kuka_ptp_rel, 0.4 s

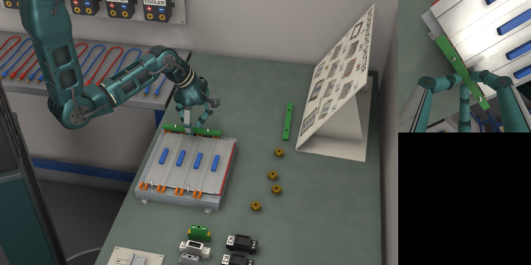R joints -18 -7 109 -16 -67 -159, 388 65 60, -3 -6 -100, -100 4 3, 17, tips 0 -15 151, 18 10 152, -13 7 151. Torso joints 829. Base. Camera 87 -1027 1022, 21 72 -66, 95 -31 -4

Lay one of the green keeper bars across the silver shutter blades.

PTP_REL {A1 -0.03, A2 0.01, A3 -0.86, A4 -0.12, A5 0.81, A6 0.29}
GRIP(2.7)
SET_thumb({thumb_x 0.0, thumb_y -6.7, thumb_z 1.5})
SET_index({index_x 5.8, index_y 3.4, index_z 3.0})
SET_middle({middle_x -7.3, middle_y 3.9, middle_z 3.4})
